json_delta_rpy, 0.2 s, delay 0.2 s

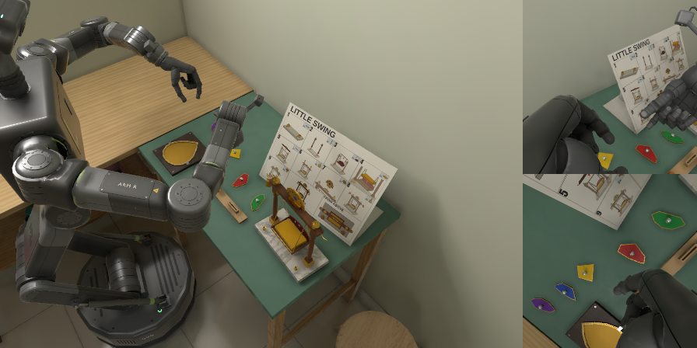R 493 -11 236, -15 89 -44, 28 -39 -88, 72, tips 15 -12 123, 16 106 123, 6 44 75, -10 40 66, -21 39 59. L 418 94 314, -1 -57 -82, -100 3 -1, 16, tips 15 -25 125, 15 -69 125, 6 -43 74, -10 -40 66, -22 -39 59. Base. Camera 257 -896 1110, 24 59 -77, 92 -38 0

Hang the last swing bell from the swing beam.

{"right": {"position": {"x": -5.5, "y": 3.5, "z": -26.5}, "rotation": {"roll": -4.5, "pitch": 11.8, "yaw": -13.3}}}
